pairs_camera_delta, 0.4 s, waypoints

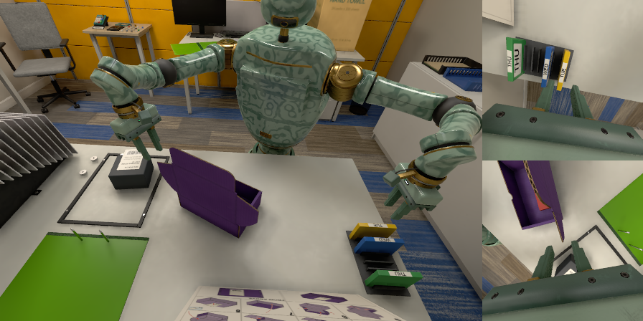R -253 -27 630, 15 76 63, -52 61 -61, 34. L 408 130 594, -5 73 68, 5 -68 73, 32. Base. Camera 1409, 4 -73 -68

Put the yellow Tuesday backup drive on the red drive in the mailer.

R: position x=+0 y=+0 z=+0 | L: position x=-6 y=+68 z=+62 rotation rx=+0.0 ry=-0.2 rz=-0.5 | base forward=+0 left=+0 turn_left=+0.0
